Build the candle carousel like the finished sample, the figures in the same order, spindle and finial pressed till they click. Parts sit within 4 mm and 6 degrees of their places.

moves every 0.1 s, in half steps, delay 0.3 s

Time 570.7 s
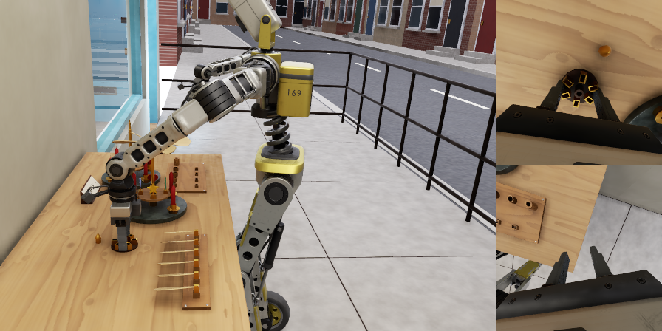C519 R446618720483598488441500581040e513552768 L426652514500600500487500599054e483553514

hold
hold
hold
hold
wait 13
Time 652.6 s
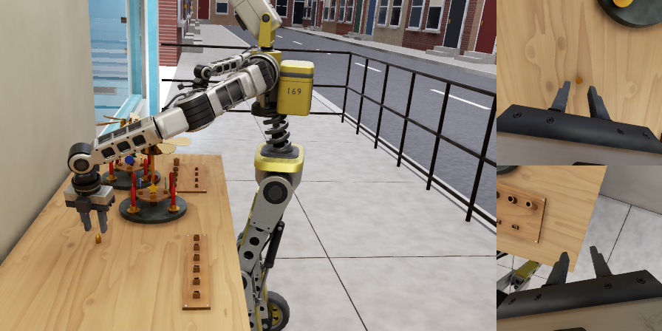C519 R446618720484598488441500581040e512550768 L408643515503598521599500485034e470562521

L495452471
L493430458
L493422453
L493432458
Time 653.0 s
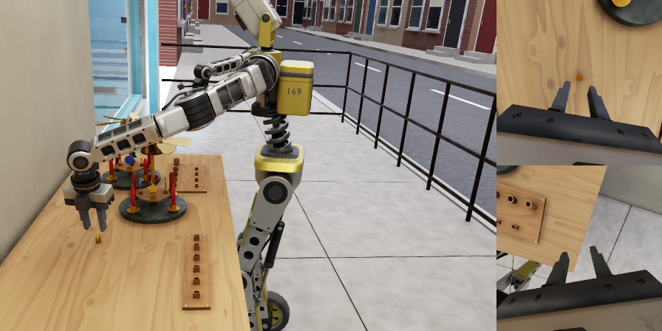C519 R446618720484598488441500581040e512550768 L408641514503598521599500485034e471561520

L495452471
L497476484
L499492496
hold
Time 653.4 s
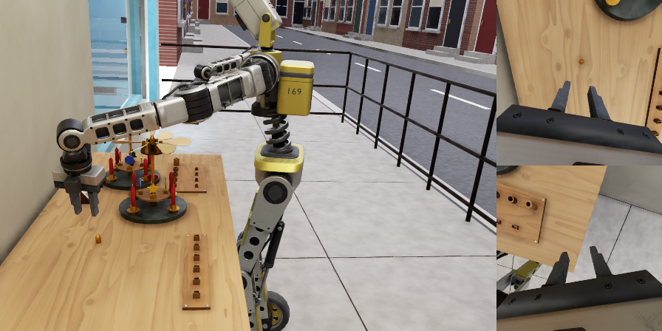C519 R446618720483598488441500581040e512550768 L406625504503598521599501485034e470557520

hold
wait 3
L501522515
L504546531
L507568549
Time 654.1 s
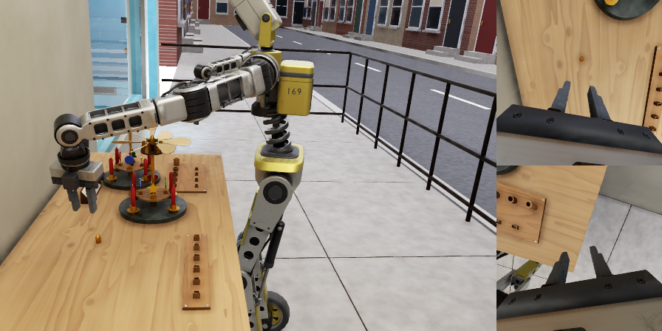C519 R446618720484598488441500581040e512550768 L406623502503598521599500485034e469556521

L507578555
L506570544
L504550527
L502526511
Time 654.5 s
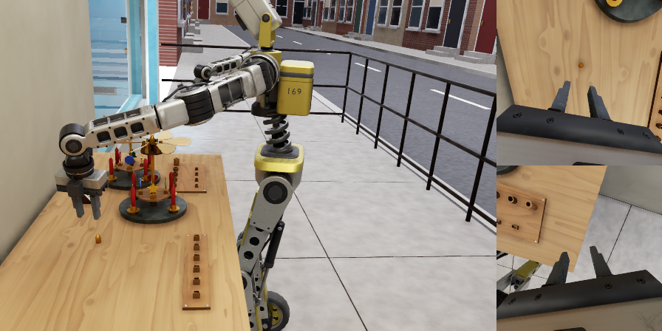C519 R446618720484598488441500581040e512550768 L407632508503598521599500485034e471558520

L501508504
L500500500
hold
hold
